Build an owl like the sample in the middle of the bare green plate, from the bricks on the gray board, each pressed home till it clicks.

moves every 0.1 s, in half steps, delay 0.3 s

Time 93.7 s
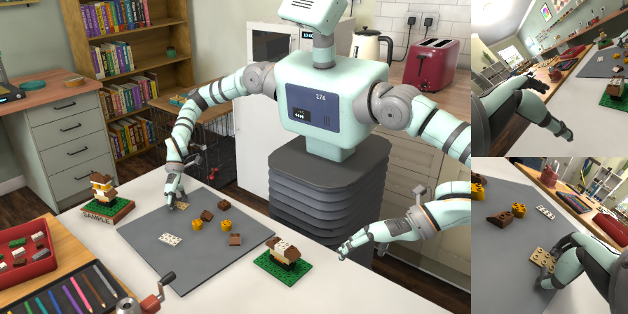C529 R445685505523597488453500412016t514518590i514558592m505537556e458627602 L558637393465591520592530526081t513510603i518411604m503410605e653617430

R561460449500506500500
R568462442500508500500e499546444
R571466439500510500500i501497498m500500501
R572470438498508499500t500503499i501495498
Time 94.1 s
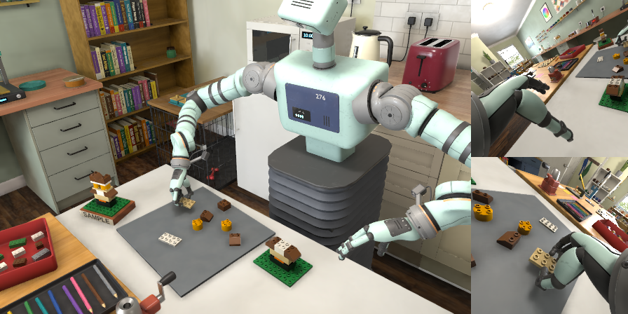C529 R451678499523597487452500412016t514518590i514558592m505537556e457628599 L558637393465591520592530526081t513510603i518411604m503410605e653617430

R574474439498508499500m500500499
R574476439500508500500t500504499
R574478439500508500500i501494498
R574478439500508500500m500501498
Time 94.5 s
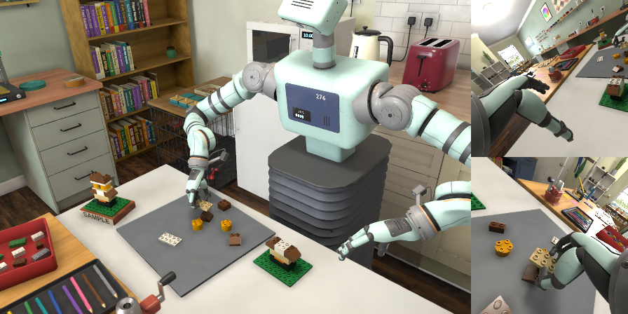C529 R469671484522597486445500416016t514518591i514558592m505537557e457638585 L558637393465591520592530526081t513510603i518411604m503410605e653617430

R572480438500508500500
R572484438498508499500
R574484439498508499500
R573486440500510500500
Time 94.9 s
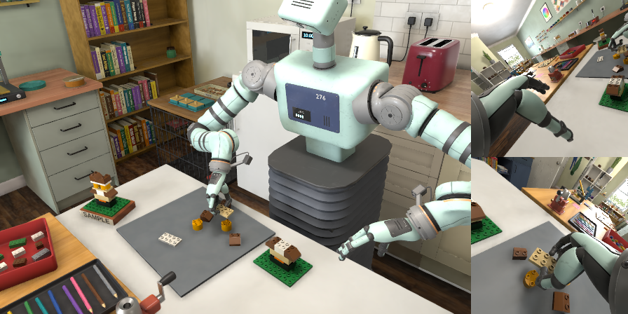C529 R485666470520597485440500420016t514519591i515558592m505537555e461646564 L558637393465591520592530526081t513510603i518411604m503410605e653617430

R574488439500510500500
R574490439497508501500
R574494439498508499500e545484417
R569498443498508499500e533470422
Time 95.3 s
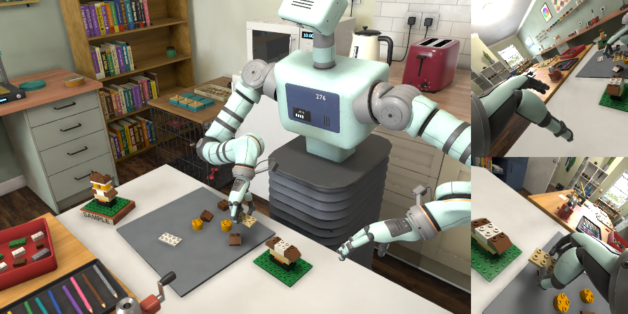C529 R501664455520597483434500425017t514519591i515558592m505538554e471651542 L558637393465591520592530526081t513510603i518411604m503410605e653617430

R562504448500508500500e538476437
R548508460500506500500
R530512476
R516512488498502499500
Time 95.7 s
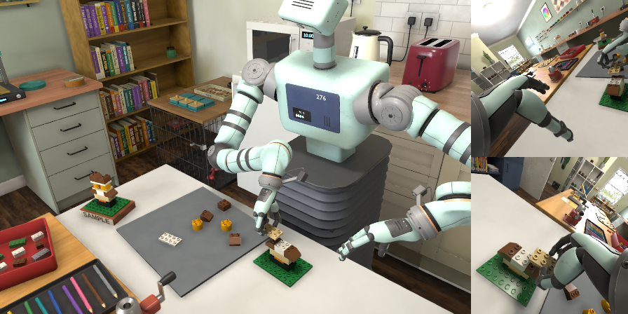C529 R517664441518597482430500429017t514519591i515558592m505538554e482649524 L558637393465591520592530526081t513510603i518411604m503410605e653617430

R506506497t499503499i500495499
R502502501t499502499i500496499m500500501
Rm500499502
hold
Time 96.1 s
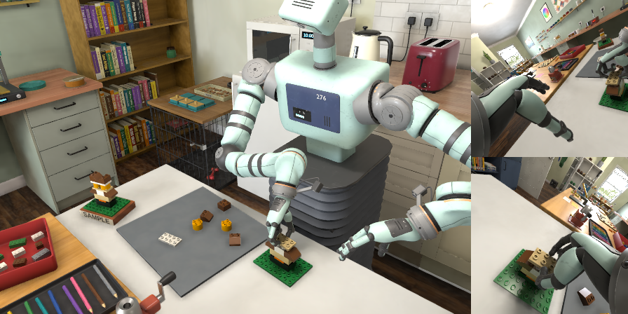C529 R523667436518597481428500431017t514519591i515558592m505538554e488647517 L558637393465591520592530526081t513510603i518411604m503410605e653617430

Rm500500502
hold
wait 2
R498498503
hold
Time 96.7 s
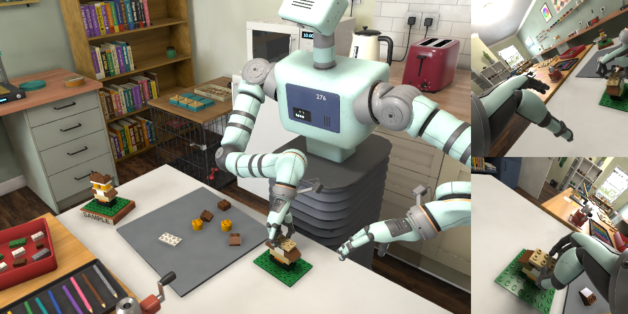C529 R523667436518597481428500431016t514519591i514558592m505537557e489647517 L558637393465591520592530526081t513510603i518411604m503410605e653617430

R500496504
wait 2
R501496503487500502500
R502496504476500502500
R502498505483500502500
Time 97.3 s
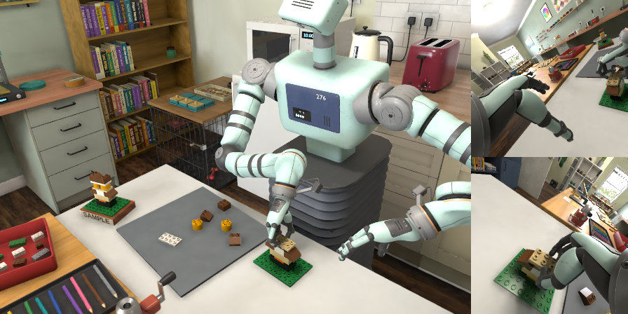C529 R523667436518597481428500431016t514519591i514558592m505537557e488647517 L558637393465591520592530526081t513510603i518411604m503410605e653617430

hold
hold
hold
R501500503498498499500
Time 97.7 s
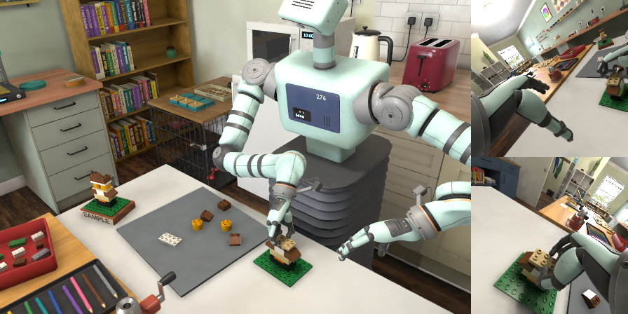C529 R523667436517594471428492431016t514519591i514558592m505537557e486648520 L558637393465591520592530526081t513510603i518411604m503410605e653617430

R499500502
R499500502
hold
R501502503
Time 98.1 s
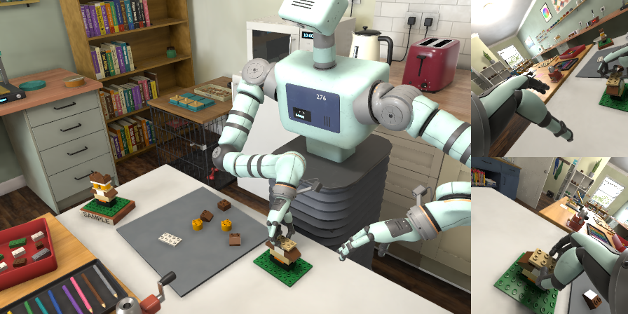C529 R524667436517594470428491431016t514519591i514558592m505537557e486648520 L558637393465591520592530526081t513510603i518411604m503410605e653617430

R501504503
hold
hold
R499498502t500501499i501498499
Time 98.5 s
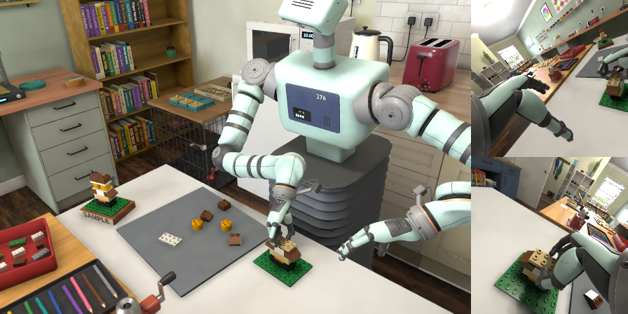C529 R524668436517594470428491431016t514519591i514558592m505537557e486648521 L558637393465591520592530526081t513510603i518411604m503410605e653617430

R499496502t500499500i500499500
Ri500501500
R501492503499500502500t500498500i500502500
R501482503498500508500t499497500i499503500
R501474503498502515500t499495500i499506500m500500501e504490484
R498472496499502522500t499495500i499507500m500499503
R490474490498504529500m500499504
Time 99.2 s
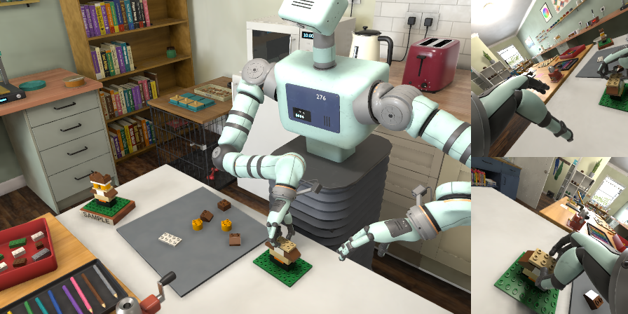C529 R524668436517594470428490431018t514518591i514559592m505537557e486648520 L558637393465591520592530526081t513510603i518411604m503410605e653617430

R486476488497506533500i500503499m500500504
R486476488497506533500
R485476487496506532500
R486476488496508532500m500500501
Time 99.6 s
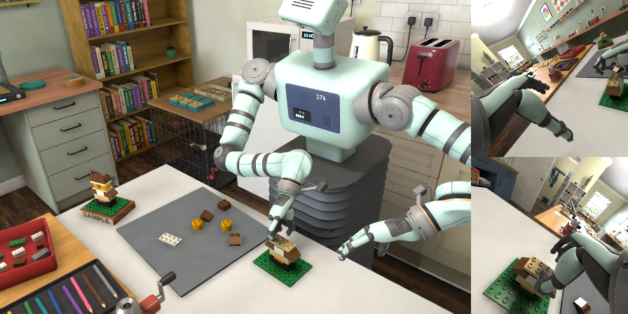C529 R522663434500595468430478432026t513512591i513566592m505536559e488646516 L558637393465591520592530526081t513510603i518411604m503410605e653617430

R484476488496508528500
R485478489497506521500
R491486495
R497494501
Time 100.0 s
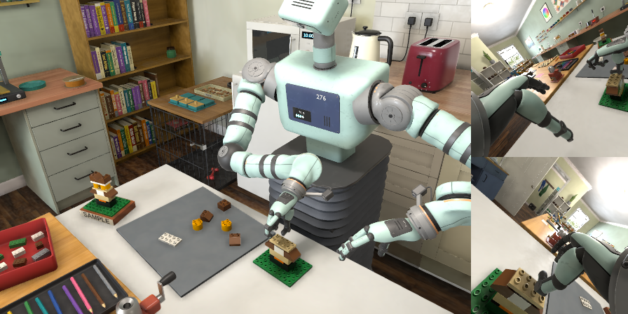C529 R518659431478592467434461436027t513512591i513567591m505537562e492643512 L558637393465591520592530526081t513510603i518411604m503410605e653617430

R499496502499500502500
hold
hold
Rt501499503i500502505m500500504
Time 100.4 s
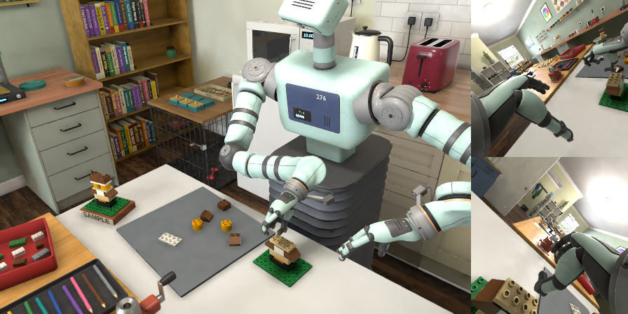C529 R515655429466588467437452439027t513512591i513567591m505537562e492641510 L558637393465591520592530526081t513510603i518411604m503410605e653617430

Rt501493509i501509511m499504519
Rt501485512i502517512m498523536
Rt501481509i503516508m499544537
Rt501485504m502544523
Rt499493500i502503500m499528508
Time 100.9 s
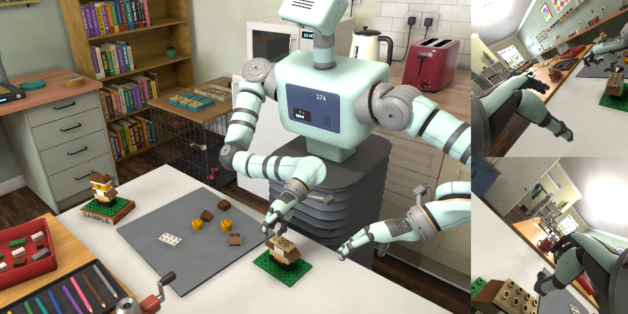C529 R515655429465588467437452439031t514510594i513571597m504536569e493641510 L558637393465591520592530526081t513510603i518411604m503410605e653617430

Rt498497499i502502499m499517500
hold
Rt499498500i501502500
Rm500502500
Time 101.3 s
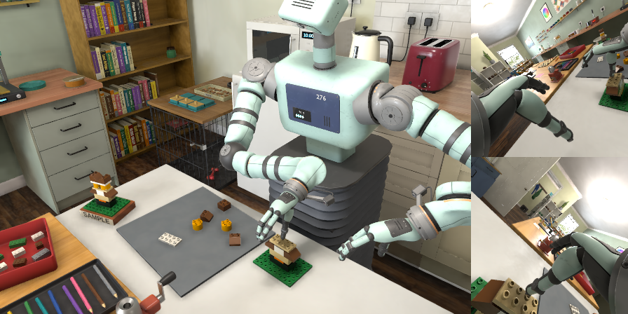C529 R515655429465588467437452439080t514491604i516587605m505581606e493641510 L558637393465591520592530526081t513510603i518411604m503410605e653617430

hold
R501504503
R501516503e496496500
R499520502e494496499
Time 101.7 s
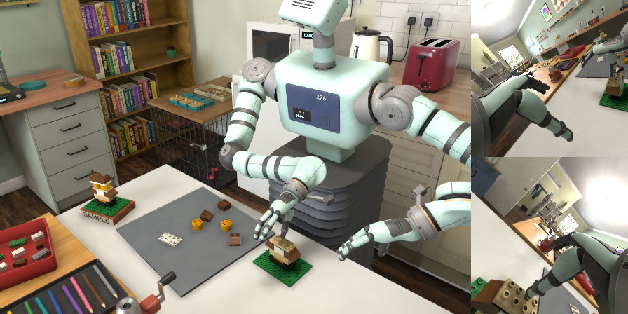C529 R515655429465588467437452439080t513489603i518590604m503590605e493641510 L558637393465591520592530526081t513510603i518411604m503410605e653617430

R498516503e497498501
R498514503
R497518501
R497520501500500500500
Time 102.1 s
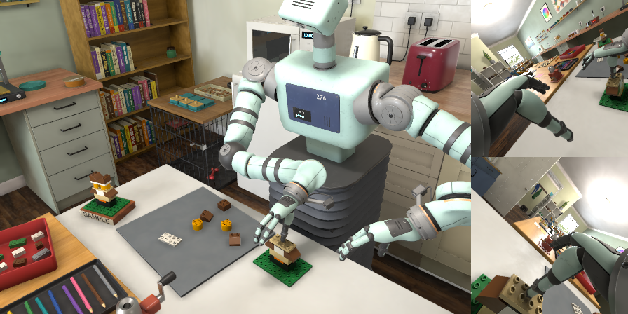C529 R516658429465588467437452439080t513489603i518589604m503590605e492641510 L558637393465591520592530526081t513510603i518411604m503410605e653617430

R496524500
R494526499
R494526499t501497499
R494520499t501496499
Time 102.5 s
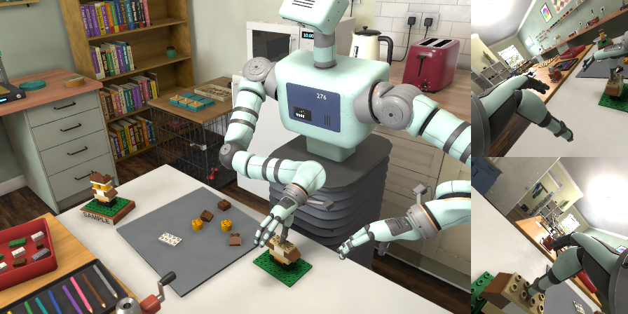C529 R516660429467588467436453439080t512491604i518589604m503590605e492641510 L558637393465591520592530526081t513510603i518411604m503410605e653617430

R496510500t501494498
R496498500
R497486501t501494498
R501478503t501495498
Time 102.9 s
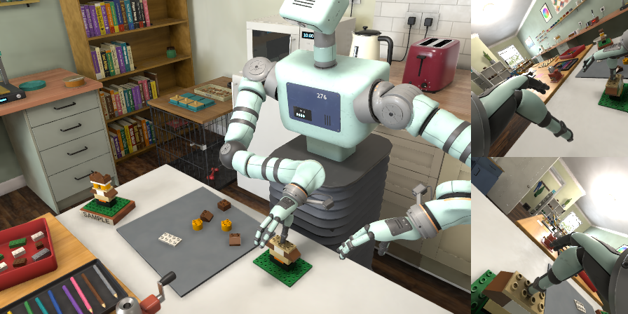C529 R516660429468589468436455438080t512493604i518589604m503590605e492641510 L558637393465591520592530526081t513510603i518411604m503410605e653617430

Rt500499500
R502492505t500502501
Rt499503501
hold
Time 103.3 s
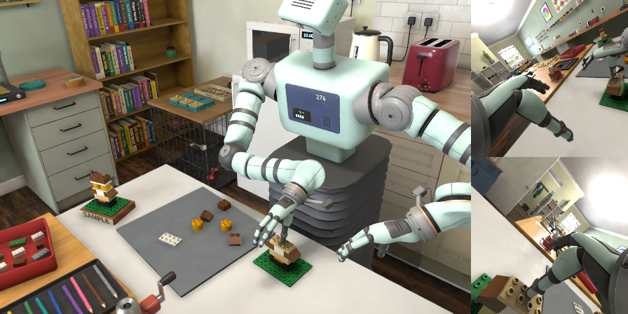C529 R515658428466588467436453439080t513487602i518589604m503590605e492642510 L558637392465591520592530526081t513510603i518411604m503410605e653617430

R493498508499500497500t500505502i500492501m500495500
R479500520501502494500t500510501i500487501m500489500e479504513
R463504537502506488500t500515501i500486501m500488500e468512528
R447506548503508483500t500511501i500489500m500488500e459522544
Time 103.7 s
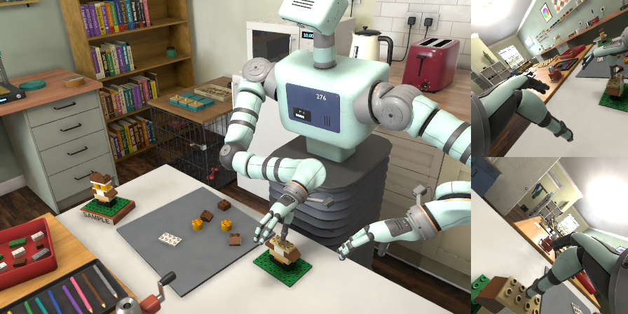C529 R515657429466588467437452439080t513489603i518589604m503590605e492642510 L558637393465591520592530526081t513510603i518411604m503410605e653617430

R436508556504508481500t500508500i500495500m500490500e455524555
R431510560504508481500i500497500m500495500e453522563
R432512563504508481500t500502498m500497500e454518566
R432514563504508481500t500497500i500497500m500497500e456516569
